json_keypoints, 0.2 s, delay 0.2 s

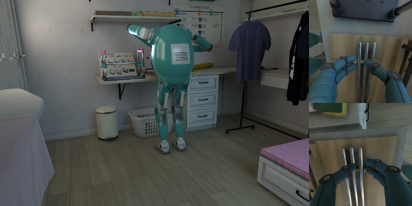R 329 -258 816, 14 -1 -99, -99 -1 -14, 21, tips 0 -20 145, 12 18 146, -12 19 146. L 324 70 851, 14 0 -99, 99 0 14, 22, tips 0 20 145, 12 -19 147, -12 -19 147. Base. Camera -1999 881 1067, 92 -32 -24, -34 -94 -2
{"right": {"points": [312.1, -257.4, 934.8, 349.8, -257.8, 819.0, 308.9, -258.2, 813.1], "thumb": [0.0, -19.9, 145.4], "index": [11.5, 18.4, 146.1], "middle": [-11.5, 18.8, 146.3]}, "left": {"points": [307.9, 71.0, 969.4, 344.9, 70.6, 853.4, 303.4, 70.4, 847.7], "thumb": [0.0, 20.0, 145.1], "index": [11.5, -19.0, 146.6], "middle": [-11.5, -18.9, 146.6]}, "base": [0.0, 0.0, 0.000]}

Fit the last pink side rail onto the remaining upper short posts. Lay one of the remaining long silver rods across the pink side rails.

{"right": {"points": [311.9, -257.2, 934.6, 350.0, -257.5, 818.9, 308.4, -257.9, 812.9], "thumb": [0.0, -20.2, 145.5], "index": [11.5, 18.8, 146.3], "middle": [-11.5, 19.3, 146.4]}, "left": {"points": [307.1, 71.7, 936.8, 344.8, 71.1, 820.9, 302.8, 70.9, 815.0], "thumb": [0.0, 20.5, 144.9], "index": [11.5, -19.3, 146.7], "middle": [-11.5, -19.3, 146.7]}, "base": [-0.2, 0.2, 0.000]}
